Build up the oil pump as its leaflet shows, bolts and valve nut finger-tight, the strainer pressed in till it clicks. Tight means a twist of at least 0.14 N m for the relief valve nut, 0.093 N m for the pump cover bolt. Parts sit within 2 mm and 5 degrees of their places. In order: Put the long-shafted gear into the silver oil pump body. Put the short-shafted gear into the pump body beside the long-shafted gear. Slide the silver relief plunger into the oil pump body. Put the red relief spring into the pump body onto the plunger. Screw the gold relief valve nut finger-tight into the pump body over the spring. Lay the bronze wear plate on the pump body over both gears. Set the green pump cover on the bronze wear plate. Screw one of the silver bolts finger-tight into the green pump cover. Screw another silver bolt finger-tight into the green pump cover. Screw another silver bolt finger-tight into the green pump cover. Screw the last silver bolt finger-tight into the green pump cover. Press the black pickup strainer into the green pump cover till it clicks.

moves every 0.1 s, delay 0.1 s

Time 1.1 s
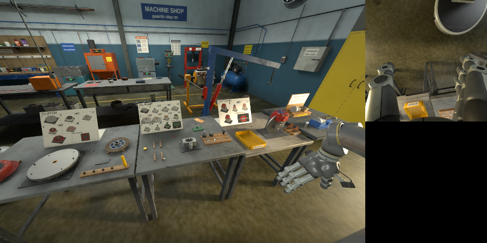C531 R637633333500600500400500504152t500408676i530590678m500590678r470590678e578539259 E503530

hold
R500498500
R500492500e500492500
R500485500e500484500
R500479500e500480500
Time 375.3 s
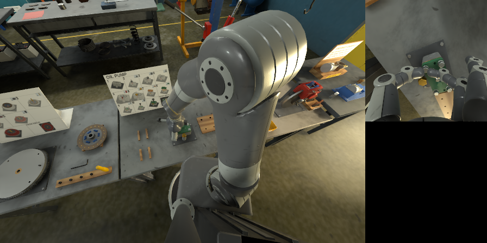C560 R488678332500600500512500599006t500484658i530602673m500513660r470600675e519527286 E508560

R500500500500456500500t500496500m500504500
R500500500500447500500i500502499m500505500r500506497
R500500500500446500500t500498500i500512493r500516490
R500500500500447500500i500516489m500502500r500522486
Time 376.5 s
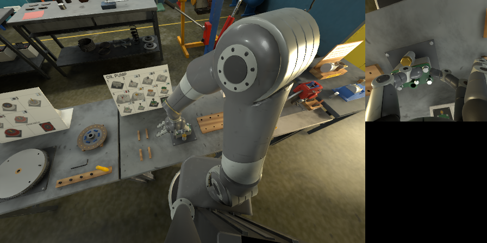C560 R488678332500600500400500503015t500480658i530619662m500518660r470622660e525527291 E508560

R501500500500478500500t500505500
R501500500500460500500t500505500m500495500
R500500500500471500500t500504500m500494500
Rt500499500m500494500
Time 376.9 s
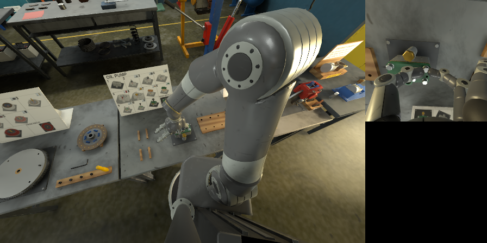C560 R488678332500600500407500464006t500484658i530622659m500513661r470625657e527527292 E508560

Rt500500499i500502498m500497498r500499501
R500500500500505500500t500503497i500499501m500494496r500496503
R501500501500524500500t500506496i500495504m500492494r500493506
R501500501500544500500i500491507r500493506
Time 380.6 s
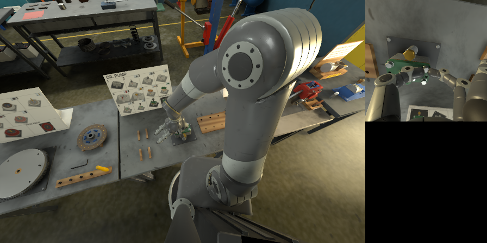C560 R488678332500600500407500463005t500484659i530625657m500513661r470625657e527527292 E508560

R500500500500504500500t500507494i500496503m500486491r500496504
R500500500500524500500t500513490i500492506m500479484r500493506
R500500500500544500500t500514490i500492507m500477484r500491507
R500500500500552500500t500516490i500492506m500475483r500490508
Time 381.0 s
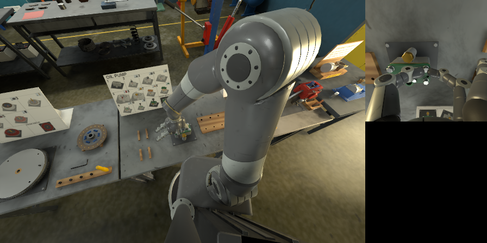C560 R488678332500600500400500498005t500484658i530618662m500513661r470617664e526527291 E508560

R500500500500553500500i500492506r500493505
R500500500500553500500i500491506r500497502
R500500500500552500500r500498501
R500500500500542500500i500501499r500497502
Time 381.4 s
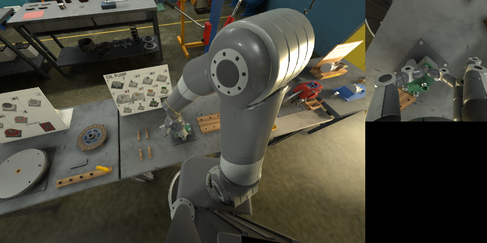C560 R488678332500600500431500572005t500484659i530604673m500513661r470609669e522527289 E508560

R500500500500531500500r500496503
R500500500500527500500r500495503
R500500500501527500500r500498501
R500500500501527500500t500514491m500477485r500501499
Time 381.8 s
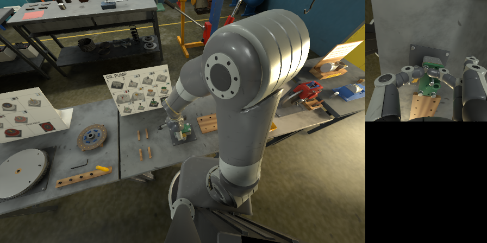C560 R488678332500600500470500595005t500484659i530602674m500513661r470604673e520527287 E508560

R500500500500527500500t500512492i500505497m500480487r500499500
R500500500500527500500t500514491m500478486r500497502
R500500500500525500500t500515490m500476484r500496502
R500500500500515500500t500516489m500475483r500496502
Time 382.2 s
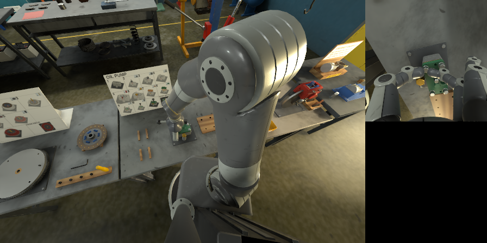C560 R488678332500600500510500599006t500484659i530606672m500513661r470603673e519527286 E508560

R500500500500505500500r500499500
Rm500474482r500498501
Rr500497501
Rt500513492m500480487r500497501
Rt500504497m500493496r500500499
Rt500499500i500501500m500501500r500503499
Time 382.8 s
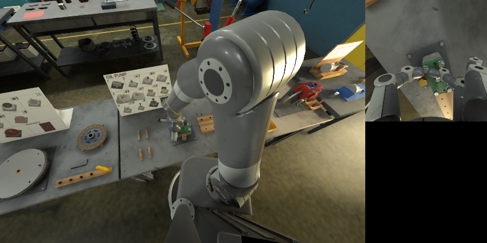C560 R488678332500600500514500599006t500484659i530606671m500513661r470598675e518527286 E508560

Rt500498500m500502500
Rt500496500m500504500
Rt500495500i500502499m500505500r500501499
Rt500497499i500510494r500512492
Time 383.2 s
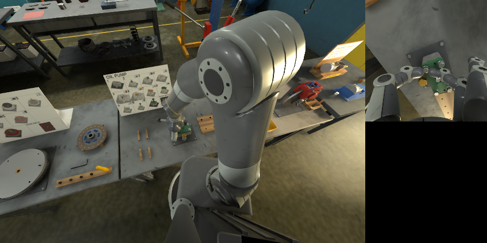C560 R488678332500600500514500599013t500481659i530607671m500516661r470601674e518527286 E508560

Rt500499499i500513491m500502499r500515490
Ri500512491m500500499r500516489
Ri500509493r500513490
Rt500501500i500506494r500509493
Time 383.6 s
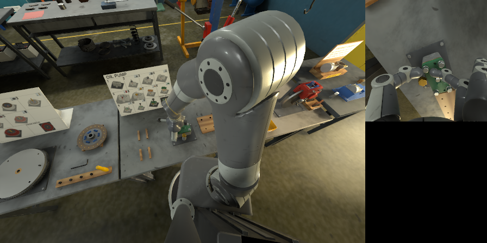C560 R488678332500600500515500599015t500479658i530620661m500518660r470618663e518527286 E508560

Ri500504496r500507495
hold
R500499500i500503498
R501492500
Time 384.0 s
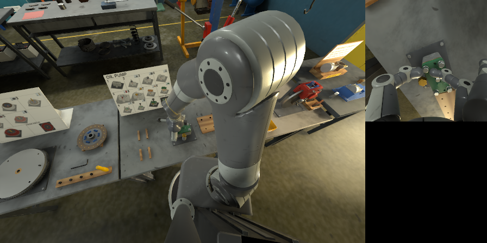C560 R488678332500600500515500599014t500480658i530624657m500518660r470623658e518527286 E508560

R501484500r500502498
R500480499
R500481500
R500489500
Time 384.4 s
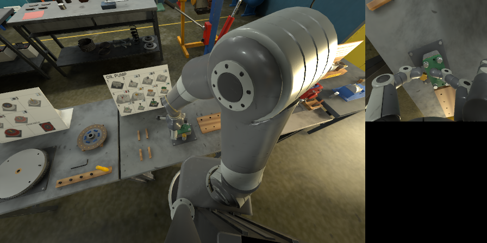C560 R488670332500600500514500599014t500480658i530625657m500518660r470623659e523524280 E508560

hold
hold
hold
hold
